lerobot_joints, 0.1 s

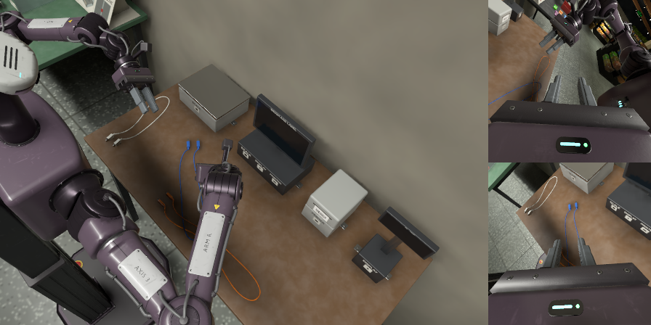R joints 51 93 -46 132 -52 22 -89, 407 -203 1119, 26 63 -73, 78 -58 -22, 30. L joints 71 64 -60 128 -41 37 -67, 361 3 1235, -18 -92 -36, -81 -7 58, 30. Torso joints 806. Base. Camera 37 -641 2069, 41 34 -85, 73 -68 8
{"right_j1.pos": 50.8, "right_j2.pos": 93.2, "right_j3.pos": -46.2, "right_j4.pos": 131.9, "right_j5.pos": -51.8, "right_j6.pos": 22.1, "right_j7.pos": -89.4, "right_grip.pos": 27, "left_j1.pos": 71.1, "left_j2.pos": 63.7, "left_j3.pos": -59.8, "left_j4.pos": 127.6, "left_j5.pos": -41.0, "left_j6.pos": 37.0, "left_j7.pos": -66.7, "left_grip.pos": 27, "t1.pos": 805.8, "forward.pos": 0.0, "left.pos": 0.0, "turn_left.pos": 0.0}

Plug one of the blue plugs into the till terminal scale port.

{"right_j1.pos": 49.7, "right_j2.pos": 79.5, "right_j3.pos": -47.0, "right_j4.pos": 128.8, "right_j5.pos": -58.6, "right_j6.pos": 9.4, "right_j7.pos": -90.2, "right_grip.pos": 27, "left_j1.pos": 67.5, "left_j2.pos": 64.6, "left_j3.pos": -60.6, "left_j4.pos": 128.9, "left_j5.pos": -38.0, "left_j6.pos": 32.1, "left_j7.pos": -64.8, "left_grip.pos": 27, "t1.pos": 805.8, "forward.pos": -0.1, "left.pos": 0.0, "turn_left.pos": 0.0}
